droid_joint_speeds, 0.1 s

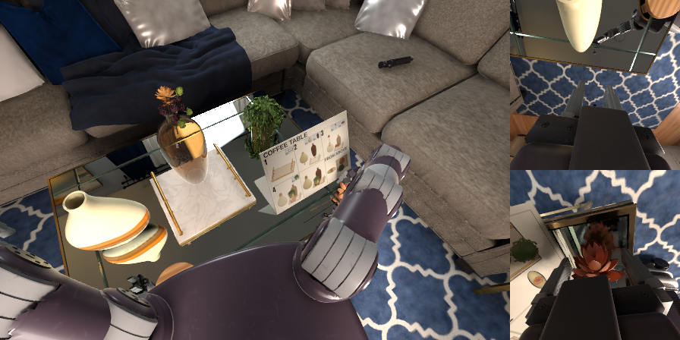R joints 56 97 3 46 16 40 9, 358 -554 35, 9 17 -98, -97 -22 -13, 94. L joints 47 33 17 84 -1 47 -125, 363 519 369, -1 0 -100, -98 -21 1, 38. Torso joints 578. Base. Camera 8 -21 979, 51 -16 -85, -30 -95 0

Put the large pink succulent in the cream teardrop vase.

[0.00, -0.02, 0.02, 0.03, 0.01, -0.03, -0.01, 0.00, 0.00, 0.00, 0.00, 0.00, 0.00, 0.00, 0.00, 0.60, 0.000, 0.000, 0.000, 0.00]
